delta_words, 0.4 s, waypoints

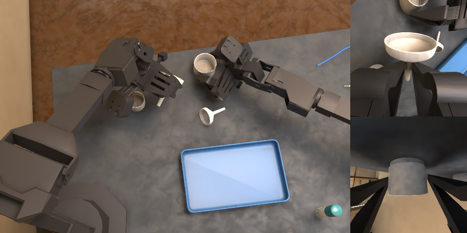R 74 879 420, -72 55 43, -51 2 -86, 66. L -26 820 324, 33 94 -5, 76 -30 -57, 8. Camera 909, 0 95 31, 100 0 0

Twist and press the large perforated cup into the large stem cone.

R left 1 down 2 away 1 tipaway 0 close 5 L left 1 up 3 tipaway 0 close 8
